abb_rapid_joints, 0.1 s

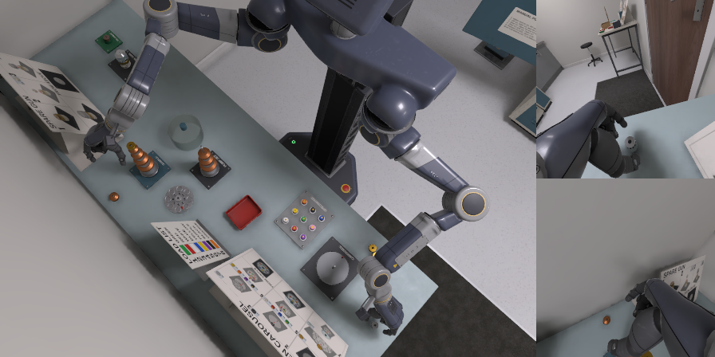R joints 43 98 -83 76 60 -78 94, 659 -275 275, 27 22 -94, 63 -78 -1, 48, tips 15 4 125, 15 89 126, 6 43 74, -10 41 66, -21 39 59. L joints 89 75 -105 90 32 -73 125, 420 584 46, 33 6 -94, 18 -98 0, 32, tips 15 -14 124, 15 -78 125, 6 -44 74, -10 -40 66, -21 -39 59. Torso joints 599. Base. Camera 633 339 1300, -23 -24 -94, -71 71 0
T_ROB_R: MoveAbsJ [42.7,98.4,-82.6,76.2,60.5,-78.4,93.6], vmax, fine, tool0;
T_ROB_R: g_MoveTo 47.6;
T_ROB_R: Set_thumb [15.5,3.8,124.7];
T_ROB_R: Set_index [15.4,89.3,125.6];
T_ROB_R: Set_middle [6.3,43.5,73.9];
T_ROB_R: Set_ring [-9.8,40.6,65.6];
T_ROB_R: Set_little [-21.5,39.0,59.4];
T_ROB_L: MoveAbsJ [88.9,75.4,-105.4,90.1,31.9,-73.1,124.6], vmax, fine, tool0;
T_ROB_L: g_MoveTo 31.7;
T_ROB_L: Set_thumb [15.2,-14.3,124.1];
T_ROB_L: Set_index [15.1,-78.5,125.1];
T_ROB_L: Set_middle [6.4,-43.6,74.1];
T_ROB_L: Set_ring [-9.5,-39.9,66.0];
T_ROB_L: Set_little [-20.9,-39.3,59.2];
Set_torso [599.2];
Set_base [0.0,0.0,0.0];

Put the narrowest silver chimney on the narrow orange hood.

T_ROB_R: g_MoveTo 47.9;
T_ROB_R: Set_thumb [15.4,3.8,124.7];
T_ROB_R: Set_index [15.5,89.5,125.6];
T_ROB_R: Set_middle [6.3,43.5,73.7];
T_ROB_R: Set_ring [-9.8,41.1,65.4];
T_ROB_R: Set_little [-20.8,39.5,58.6];
T_ROB_L: MoveAbsJ [89.7,73.6,-106.5,89.1,29.6,-70.8,125.0], vmax, fine, tool0;
T_ROB_L: g_MoveTo 25.4;
T_ROB_L: Set_thumb [15.2,-18.7,124.1];
T_ROB_L: Set_index [15.1,-74.1,125.1];
T_ROB_L: Set_middle [6.4,-43.1,74.2];
T_ROB_L: Set_ring [-9.6,-40.5,65.2];
T_ROB_L: Set_little [-21.4,-39.4,58.7];
